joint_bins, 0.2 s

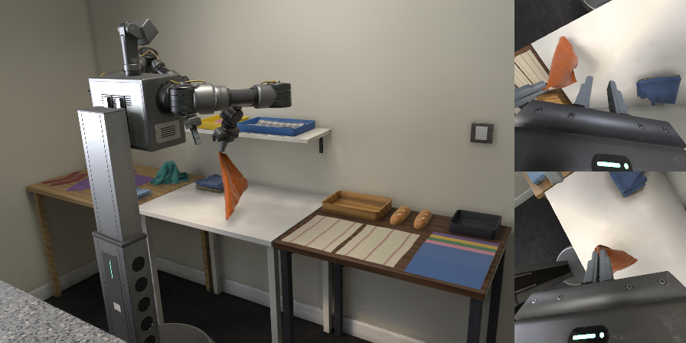R joints 87 32 -96 124 -55 -13 98, 445 -62 1133, 11 50 -86, 98 -22 0, 2. L joints 112 22 -124 122 -43 1 -21, 442 99 1149, 3 -26 -96, 46 86 -22, 28. Torso joints 940. Base. Camera -1066 -1552 1645, 73 62 -29, 63 -77 -6

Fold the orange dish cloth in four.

136 122 128 125 119 138 132 0 126 131 129 130 129 125 138 72 128 128 128 128
